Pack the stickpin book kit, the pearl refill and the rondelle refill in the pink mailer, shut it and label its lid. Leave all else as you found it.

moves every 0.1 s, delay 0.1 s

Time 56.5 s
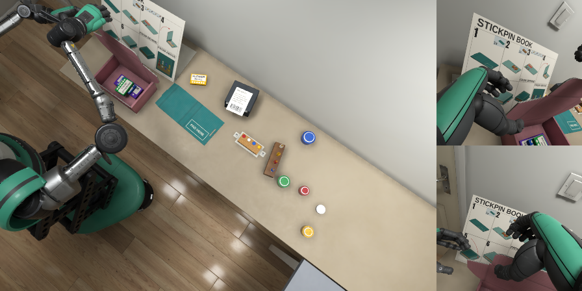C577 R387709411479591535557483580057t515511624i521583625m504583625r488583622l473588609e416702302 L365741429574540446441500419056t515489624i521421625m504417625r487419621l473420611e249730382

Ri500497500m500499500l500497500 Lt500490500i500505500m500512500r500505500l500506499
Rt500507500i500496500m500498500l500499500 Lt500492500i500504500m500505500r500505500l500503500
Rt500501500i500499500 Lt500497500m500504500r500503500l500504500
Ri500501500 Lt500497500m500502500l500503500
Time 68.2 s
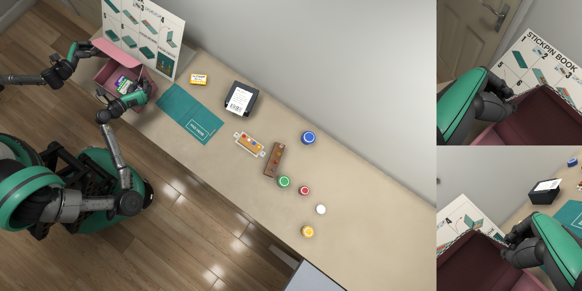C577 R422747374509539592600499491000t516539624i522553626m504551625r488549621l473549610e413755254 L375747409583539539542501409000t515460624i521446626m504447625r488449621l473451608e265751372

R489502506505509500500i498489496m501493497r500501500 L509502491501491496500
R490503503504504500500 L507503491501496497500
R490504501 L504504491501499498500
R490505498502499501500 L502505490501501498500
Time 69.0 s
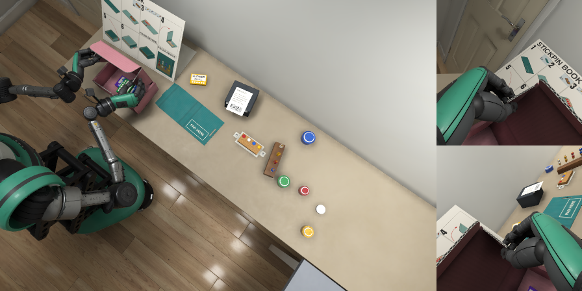C577 R417748373525530592597499474001t516540624i520557627m503555627r488551621l473549610e406760260 L376749404578530554557501418000t516459624i521444626m504446625r488448621l473450608e273757367

R488515491 L495515485499502499500e491503497
R488517491r500501500 L495517486
R490517492r500499499 L496517488
R492516494 L496517490t501486495m500509496l500499500
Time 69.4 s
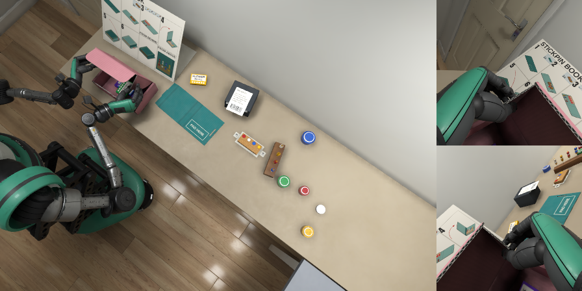C577 R413752368526528593596499474001t514540624i521557627m502555627r488551621l473549610e405762255 L373753399579528555557501418000t515459624i521444626m504445626r488448622l473450608e269758366

R494515495e502499490 L497517492
R496515495 L496516494
R497512497 L497514496i499513495
R498508499
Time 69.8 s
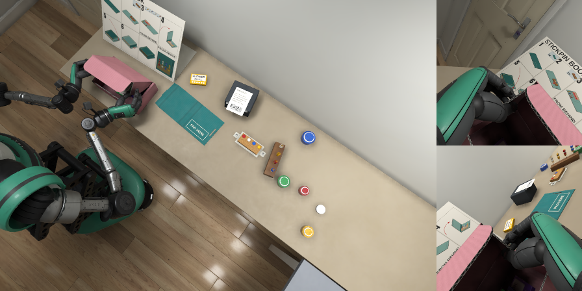C577 R412757365525527593597499474001t514540624i521557627m502554627r488550620l473549610e405762251 L370757396579527554556501417000t516459624i521444626m503445626r488447622l473449608e266759364

Rt503513495i499485494m502489494
hold
hold
hold
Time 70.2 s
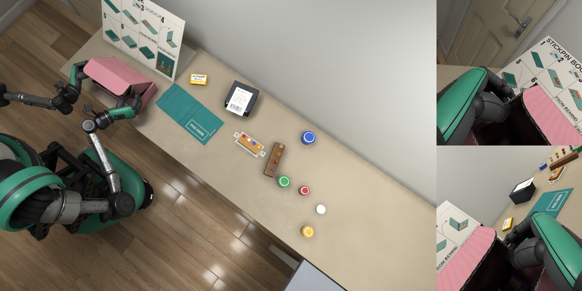C577 R412758365525528593597499474000t514539624i520556626m503553626r488550620l473549610e405762250 L370758396579528554556501417000t516459624i521445626m503445626r488447622l473449608e265759363

R498503501t501507498i500493498m501495497
R497503501t500501500i500501500m499500500
R497503500t500499500m500501500r500501500l500501500
R497502500t500498500i500501500m500501500r500502500l500502500
R498502499i500501499m500501499r500503500l500503500
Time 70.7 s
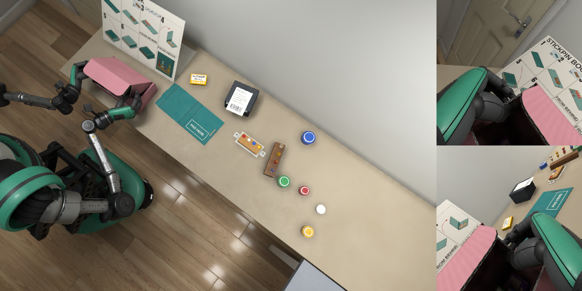C577 R411758364524528593597500475004t514538624i520559627m503555627r488550620l473549609e404762250 L370759396579528554556500417000t515460624i521445626m503446626r488447622l473449608e265759363

Rt500497500i500501499m500502499r500504500l500504500
R499502499t500491500i500507498m500510499r500511501l499512500
R499501497499498500500t501486500i500514498m500517499r500511501l500517500
R496501487499494500500t501482500i500519497m501522498r500514501l500521500
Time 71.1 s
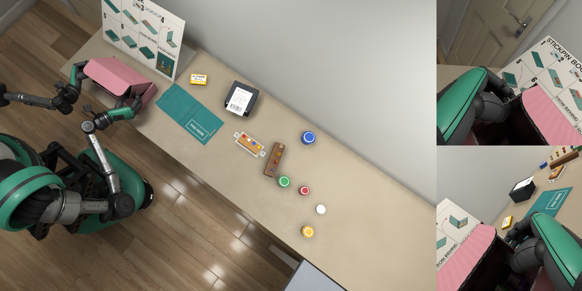C577 R410759364523529593597500476016t514532624i520564626m503562626r488559621l472558610e404762249 L370759396579528554556500417000t515460624i521445626m503446626r488447622l473449608e265759363

R495499477497487500500t501482500i501521497m502522497r500515501l500519500
R507495472493480500500t500489500i501509500m501510499l500514500e536457450
R521490474489474499500t500495500i501501502m500501501r500511500l500508499e547430446
R530485479486471498500i500496502m500496502
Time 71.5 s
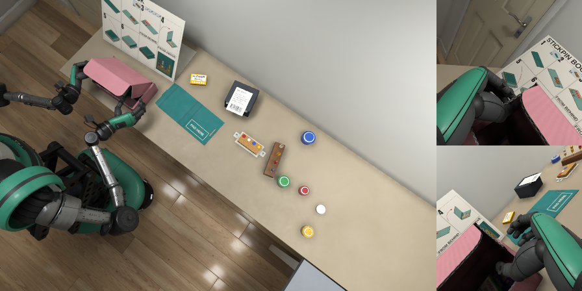C577 R410758355505535594600499496056t515513624i521584624m504584624r488575622l472580610e411754237 L370759396580528554556500417000t515460624i521445626m503446626r488447622l473449608e266759363

R531482485484471497500
R526477492484473496500r500502500l500501500
R521472499484476495500
R514466507485479494500
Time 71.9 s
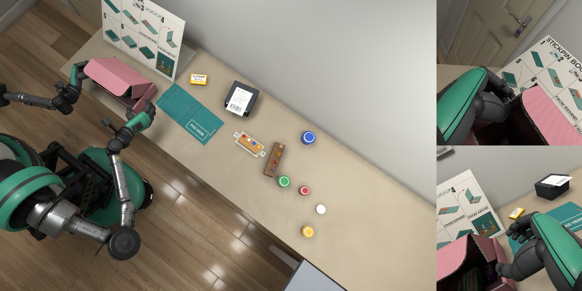C577 R419752349472554579594498534053t515513624i521581625m504581625r488580622l472583609e426721221 L370759396580528554556500417000t515460624i521445626m503446626r488448622l473449608e266759363

R508460514484481492500
R499458521483480491500
R487458529482478490500
R473464535482478490500
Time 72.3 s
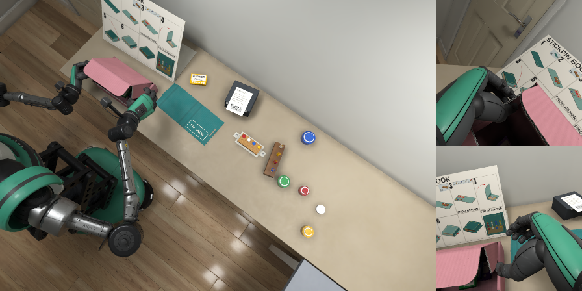C577 R421737355461573556581498559053t515513624i521581625m504580625r488581622l472583609e429716226 L370759396580528554556500417000t515460624i521445626m503446626r488448622l473449608e266759363

R459477539485482491500
R451492539489487493500 Lt501486495m501509496l500499500
R447502539492491495500e494504567
R447506538494493496500e490500562
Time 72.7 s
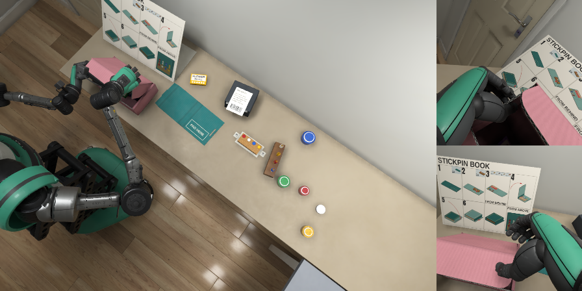C577 R405730369460586531565503576053t515513624i521581625m504580625r488581622l472583609e433722256 L370759396580528554556500417000t516460624i521446626m504446626r488448622l473449608e266759363

R446508537494493497500e485499559
R449511535495494497500e481500554
R458516529497496498500
R470522521498498498500
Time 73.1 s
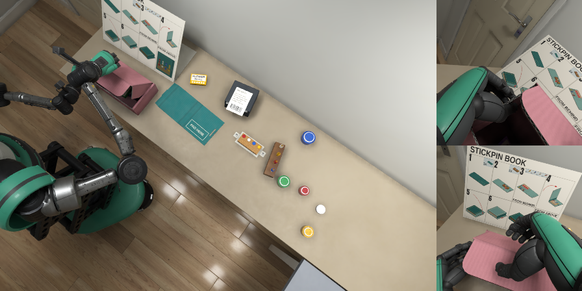C577 R384733383461590520558507581053t515513624i521581625m504580625r488581622l472583609e427722281 L370759396580528554556500417000t516460624i521446625m504446626r488448622l473448608e266759363

R481522514
R489517509
R495509504
R498504501t500501500
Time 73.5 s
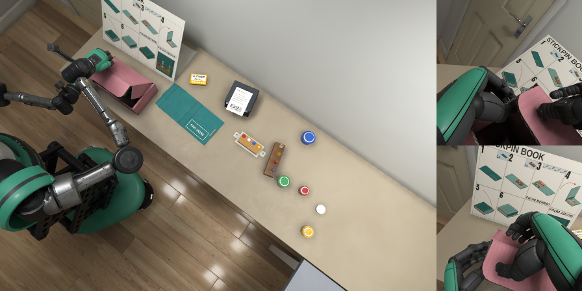C577 R377741388462591519557507582053t515513624i521581625m504580625r488581622l472583609e422725289 L370759396580528554556500417000t516460624i521446625m504446626r488448622l473448608e266759363

hold
hold
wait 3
R501501501t500501501
hold
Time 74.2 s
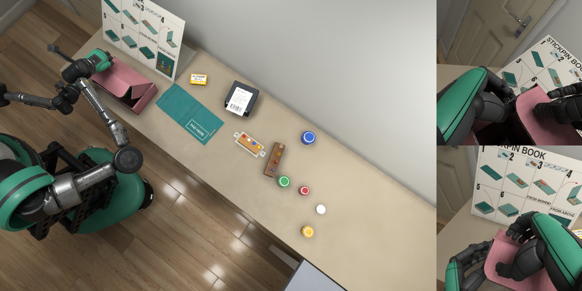C577 R377741388462591519557507582053t515513624i521581625m504580625r488581622l472583609e422725289 L370759396580528554556500417000t516460624i521446625m504446626r488448622l473448608e266759363

hold
hold
Lt500490497i499507497m501506497r500501500
Rt500502499 L500504499t500498499i500502499m500501499r500501500
L500504498t500501500i500499500m500499500r500499500l500499500
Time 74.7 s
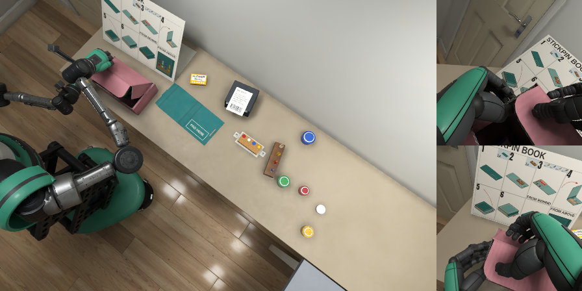C577 R377742388462591519557507582053t515513625i521581625m504580625r488581622l472583609e422725289 L370759396580528554556500417000t516461625i521446625m504446626r488448622l473448608e266759363

L499504498t500501500i500499500m500499500r500498500l500498500
L499503498t500502500i500498500m500498500r500497500l500497500
L499501498t500502500i500498500m500498500r500497500l500497500
L499500498t500506500i500494500m500492500r500492500l500494500
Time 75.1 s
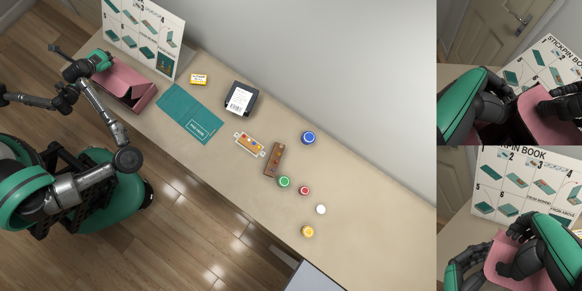C577 R377742388462591519557507582052t515514624i521581625m504580625r488581622l472583609e422725289 L369760395580529553555500417005t516463625i521443626m504444626r488445622l473446608e265760363

L498500497500501500500t500511500i500489500m500488499r500492499l498487501
L490500491500506501500t499516500i500485500m500485499r500489500l500481501
Rt499500500 L482499487499512503500t499518500i500483500m500484500r500486500l500483501
L474496494498518506500t500518500i500483500m500484500r500482501l501481500e448469515
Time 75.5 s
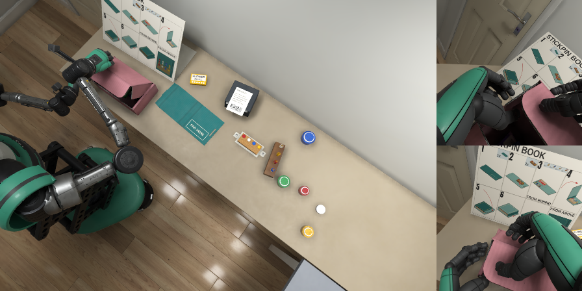C577 R377742388462591519557507582052t516514624i521581625m504580625r488581622l472583609e422725289 L367760392582530549551500414031t515476625i521430626m504430625r488435622l472430610e262759363

L472492506498523509500t500517500i500484500m500483500r500479500l501484499e439450522
L473490517498526512500r500484500l501489499
L477491521498527513500m500494500
L484492524499527513500
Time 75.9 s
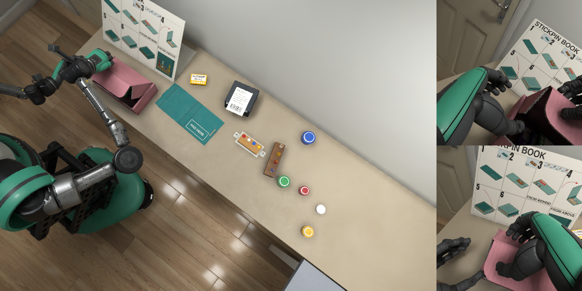C577 R377742388462591519557507582051t515514624i521581625m504580625r488581622l472583609e422725289 L357758394588543520522502402068t515495625i521412626m504411626r488412622l473411609e240742370

L491495525499527512500l500499500
L500500526501528511500l500498500
Rt499499501 L507504527502527509500
L512507525503525507500
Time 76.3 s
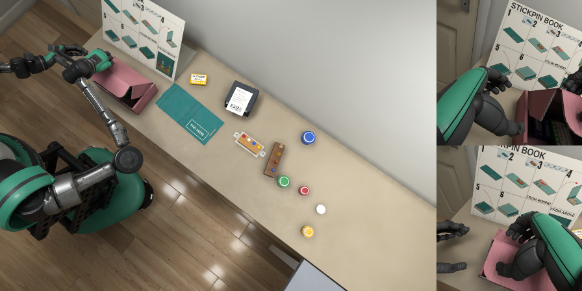C577 R377742388462591519557507582052t515514624i521581625m504580625r488581622l472583609e422725289 L354757402582556488484502401070t515496625i521411626m504411626r488410622l473410609e228721373

L515508522503522506500
L516508519504520506500e522491518
L516508518503518505500
Rt500500499 L515507518503517505500
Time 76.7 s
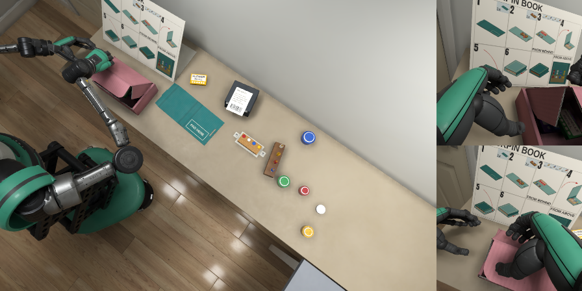C577 R377742388462591519557507582052t515513625i521581625m504580625r488581622l472583609e422725289 L359761410570564467455503411070t515496625i521411626m504411626r488410622l473411609e234718378

L514508517503517505500
L517509519504520506500
L520511522504524507500
L520510521504524506500
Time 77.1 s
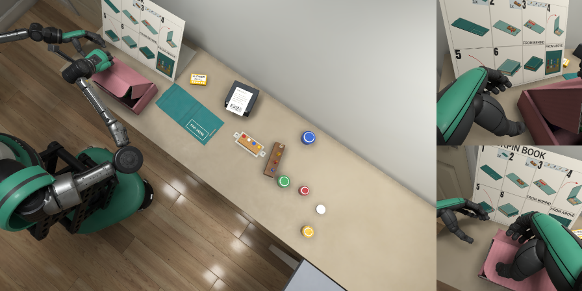C577 R377742388462591519557507582052t515513624i521581625m504580625r488581622l472583609e422725289 L365765417555570454434502425070t515496625i521411626m504411626r488410622l473411609e245718384

L517509517503520505500
Rt500501500 L510505510503512503500
hold
hold
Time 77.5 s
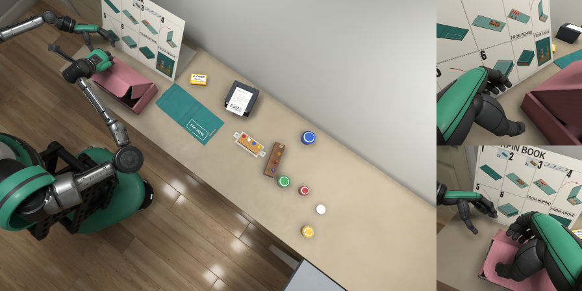C577 R377742388462591519557507582053t515512624i521581625m504580625r488581622l472583609e422725289 L370768423538574445418500443070t515496625i521411626m504411626r488410622l473411609e264724388

hold
Rt500501500 L500500501500500500500
hold
L500500500
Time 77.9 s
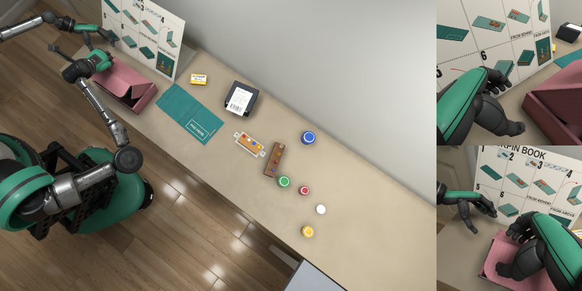C577 R377742388462591519557507582052t515513624i521581625m504580625r488581622l472583609e422725289 L370768423538574445418500443070t515496625i521411626m504411626r488410622l473411609e264724388

L503502497500502500500
L512509491500507500500
L520515485500511500500
L524518481500513500500
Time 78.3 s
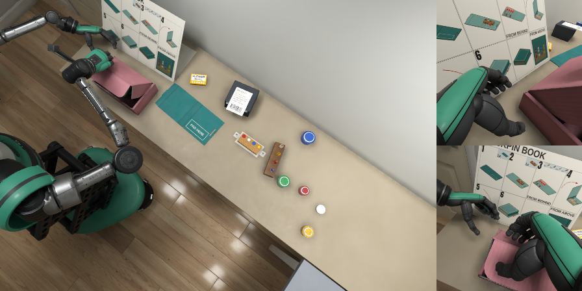C577 R377742388462591519557507582052t515513624i521581625m504580625r488581622l472583609e422725289 L373770420535574443414500448070t515496625i521411626m504411626r488410622l473411609e267725388

R499500498503500498500 L520517481500511500500
R497501495511500493500 L513513482500507500500
R494503491517500488500t499501501 L506508486
R492504489519500487500 L502503492
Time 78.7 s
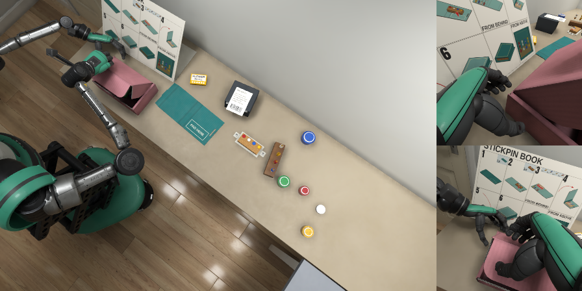C577 R377742388467591527558496582051t516514624i521581625m504581625r488581622l472583609e422726287 L379776413527574438408500460070t515496625i521411626m504411626r488410622l473411609e277729387

R492506490518500487500t498500500
R494509493517500488500t498500500
R496511494516500489500e501512484
R496512495515499490500t498499500
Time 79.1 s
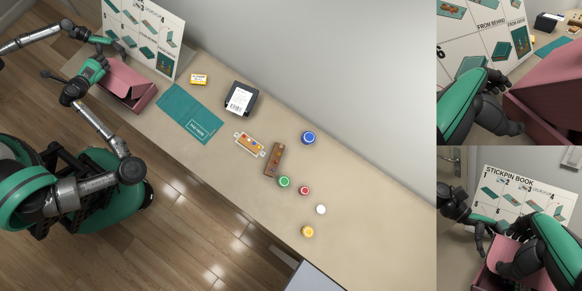C577 R375744385483586549554467577051t515515625i521581625m504581625r488581622l472583609e424731280 L380777412527574439408500460070t515496625i521411626m504411626r488410622l473411609e276729386

R497514496513500491500t498498500
R498516497511500492500
R499517499507500495500
R501518501501500500500t499499499
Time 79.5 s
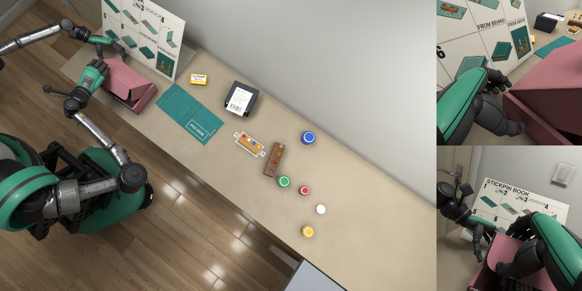C577 R374748384492578563549448570052t515514625i521581625m504581625r488581622l472583609e423737274 L380777412527574439408500460070t515496625i521411626m504411626r488410622l473411609e276729386

R502519503495500504500t499499499
R503518504493500505500
R503517504494500504500
R502515502498500501500t500502500e499501500
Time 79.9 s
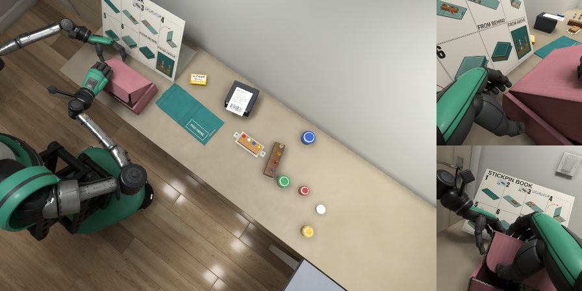C577 R374755385489580558551454573055t514510624i521581625m504581625r488582622l472583609e422739273 L380777412527574439408500460070t515496625i521411626m504411626r488410622l473411609e276729386

R500514500501500499500t500502500r499499500l500499500
R499512499502500498500t501507500i500497500r499499500l500494500
R499512498502500499500t500510500i500496500m500497499r500499500
R499511498 L500500500
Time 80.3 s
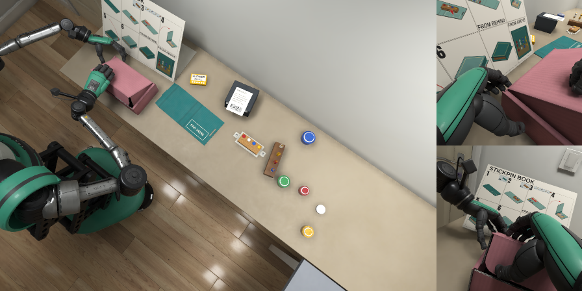C577 R374759384490580559550453573056t515509624i521579625m504582625r488583622l472580609e422740273 L380777412527574439408500460070t515496625i521411626m504411626r488410622l473411609e276729386

R500510498498501501500l500499500
R499509498496501503500i500498500
R499510498493500505500i500498500r500499500
R499512498490500507500m499495500r499499500
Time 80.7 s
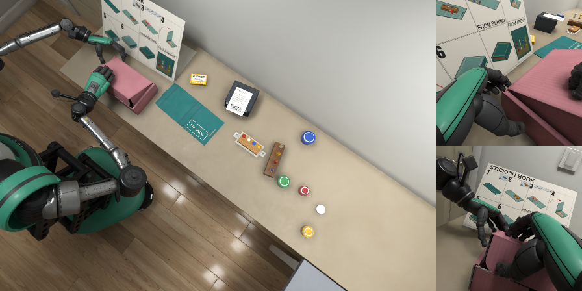C577 R374761384489580559551453573053t515514624i521579625m505584625r488585622l473581609e421741272 L379776412527574439408500460070t515496625i521411626m504411626r488410622l473411609e276729386

R499514498486500509500t500504500i500498500r499499500
R498516498484501511500t500503500r499499500
R499519498482501513500r499499500l499497501e502493509
R499522499480501514500r499499501e501493510
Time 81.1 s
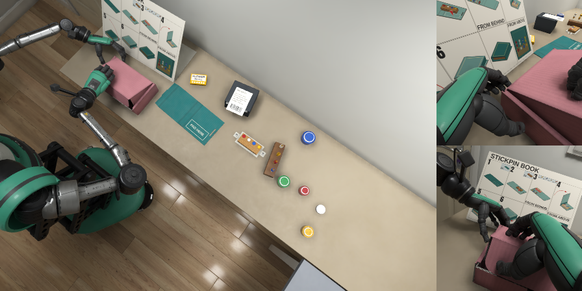C577 R373760383482586548554468578052t515516624i521580626m505588624r489589621l473583608e422738274 L379776412527574439408500460070t515496625i521411626m504411626r488410622l473411609e276729386

R499525499479500515500t500497500i499500500m498492501r499490501l499499501e499494510
R499529499478500515500t500496500i499500500m498490502r499487501e497497510
R499533499478500515500m498488502r498485501
R502502503500500500500m497486502r498482501l497499501
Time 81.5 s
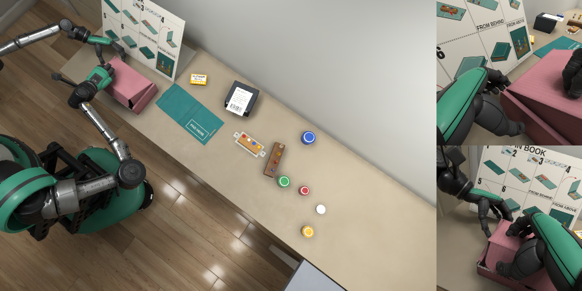C577 R374758383472590533556487582055t515514624i521580626m508589624r490593621l475584609e423734278 L379776411527574439408500460070t515496625i521411626m504411626r488410622l473411609e277729386

R501503503502500499500m496485502r496484501
Rm496486501r497482499
R500503501m498494500r498490499l500500499
Rt500506500 L499499499
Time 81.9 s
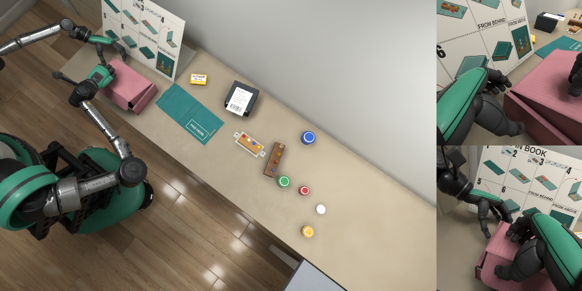C577 R375759384473590535556485582055t515508624i521580626m504575626r487578621l472583610e423734278 L380777412527574438408500460070t515496625i521411626m504411626r488410622l473411609e276729386

Rt500508500m499500499r499494499
Rt500508500m500504500r500496499
R500502500t500509500m501507500r500497499
R498500497503501498500m501506500r501498500 L499500498
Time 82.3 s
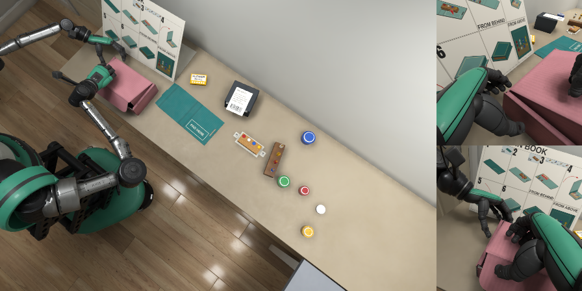C577 R374759384472590534556487582054t515509624i521580626m503575626r486576621l472583609e423733278 L380777412527574439408500460070t515496625i521411626m504411626r488410622l473411609e276729386

R496496493508501495500t500510500r501499500 L496500495
R495494491512501492500r501500500 L496500495
R496491491513501492500t499504499r500503500
R497492493511501492500r500505500
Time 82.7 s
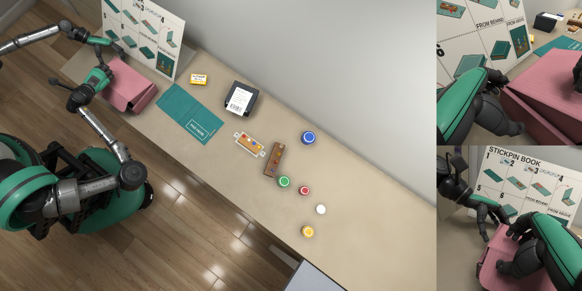C577 R373757382479587544555473579047t516518625i521580626m504580625r487576621l472583609e423735276 L378777411527574439408500460071t515496625i521410626m504411626r488410622l473411609e274729386

R498491496511500493500t499500500e501501493
R499492497510500493500t499498500
R499491497510500493500t499497500
R499491497509500493500t499496500
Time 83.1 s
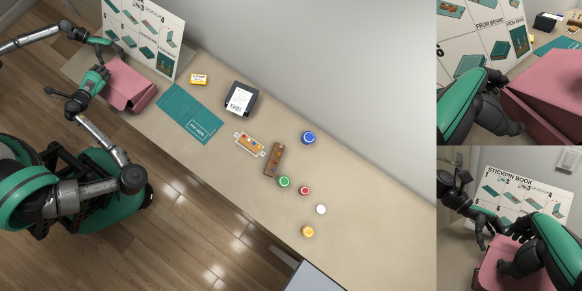C577 R373753380488582557552457573047t515518624i521580626m504580625r487580621l472583609e424736273 L379777411527574439408500460070t515496625i521410626m504411626r488410622l473411609e274729386

R499491498509500494500t500496500
R500494499506500496500 Li500501500
Li500501499
hold
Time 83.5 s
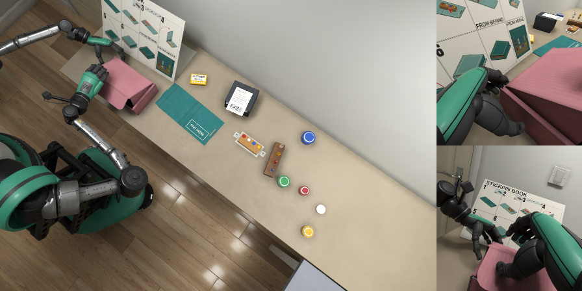C577 R373750380494576565549446568051t515514624i521580626m504580625r487580621l472583609e423738271 L379777411527574439408500460070t515496625i521410626m504411626r488410622l473411609e274729386

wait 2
R499495499500501500500
R499491498499502500500
R499488498498501501500
R500488499497500502500 Li500501501
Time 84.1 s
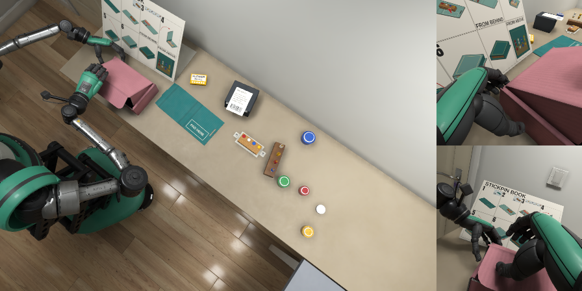C577 R373748380494576565550446568051t515514624i521580626m504580625r487580621l472583609e423737272 L379777411527574439408500460070t515496625i521411625m504411626r488410622l473411609e274729386

R501488501497500503500
R502489502496500503500
R503490503494500504500e503489508
R503490503493500505500
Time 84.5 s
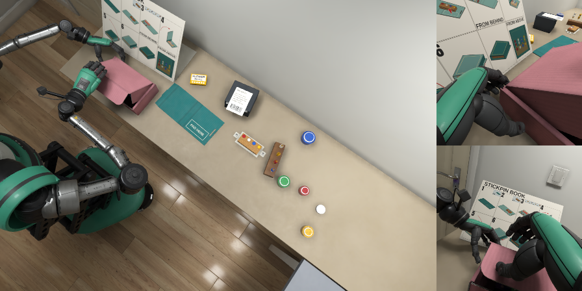C577 R373744380492579561552451570051t515514624i521580626m504580625r487580621l472583609e424735274 L379777411527574439408500460070t515496625i521411626m504411626r488410622l473411609e274729386

R502493502
R501497501
hold
hold
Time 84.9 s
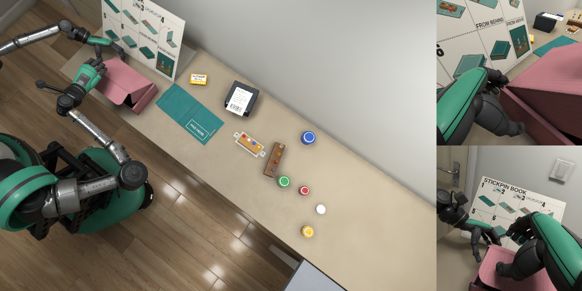C577 R374741381488582556554458573051t515514624i521580626m504580625r487580621l472583609e425732276 L379777411527574439408500460070t515496625i521411626m504411626r488410622l473411609e274729386

hold
hold
hold
R499500499
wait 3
R498500496t500494500i500505500m500505500r500506500l500504501
R496500493501500499500t500489500i500511500m500511500r500511500l501507500
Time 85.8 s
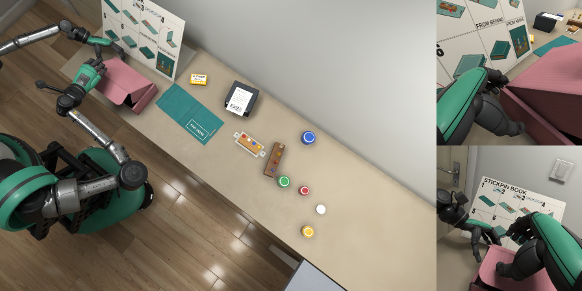C577 R374741381488582556554458573051t515514624i521580626m504580625r487580621l472583609e425732276 L379777411527574439408500460070t515496625i521411626m504411626r488410622l473411609e274729386

R495501491502500498500t500489500i500511500m500511500r500511500l501507499 Li500502500
R496501492503500498500l501504499
R496501493l500504499
R496502494502500499500l499503499
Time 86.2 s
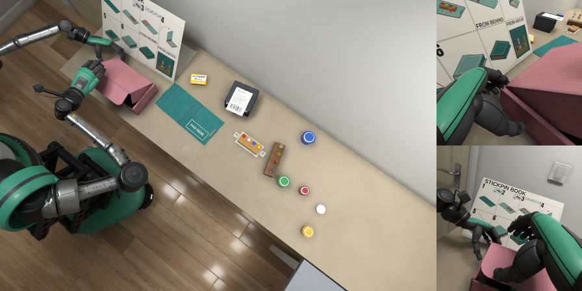C577 R372742378490581558553455572074t515503624i521591626m504591625r487592621l473591608e425734274 L379777411527574439408500460070t515496625i521411625m504411626r488410622l473411609e274729386

R496503495502500499500 Li500501500
R497503496502500498500
R499502497
Li500500499
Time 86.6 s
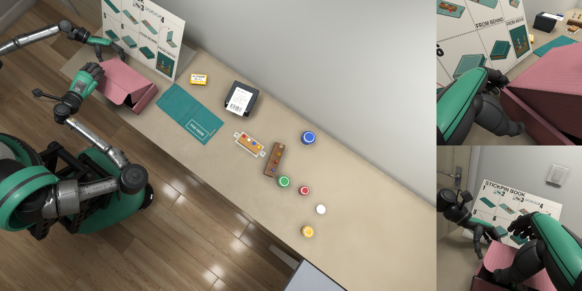C577 R371742376491579560552452571075t515501624i521592626m504592625r487592621l472593608e424735273 L379777411527574439408500460070t515496625i521412625m504411626r488410622l473411609e274729386

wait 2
Li500500501
R501500501
R502502503501500500500 Li500500501
R503504505
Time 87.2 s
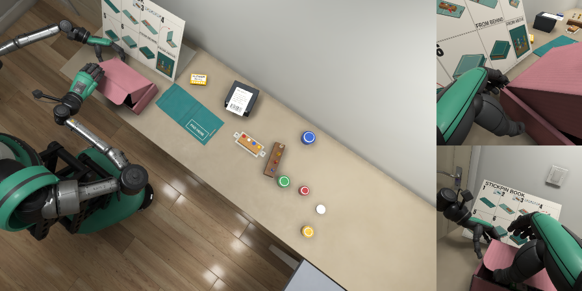C577 R371743375492579560552452571075t515501624i521592626m504592625r487592621l472593608e424735272 L379777411527574439408500460070t515496625i521411625m504411626r488410622l473410609e274729386

R503505505501500499500
R503505504501500499500
R502506503501500499500
R502507502501500499500e500500498
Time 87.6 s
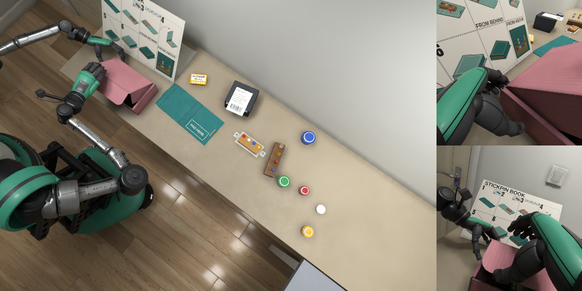C577 R372745377492578562551450570075t515501624i521592626m504592625r487592621l472593608e424736272 L379777411527574439408500460070t515496625i521411626m504411626r488410622l473410609e274729386

R502507503e500500499
R503508504e500501499
R504509505501500500500e499503499
R505509506t500500501e499502499
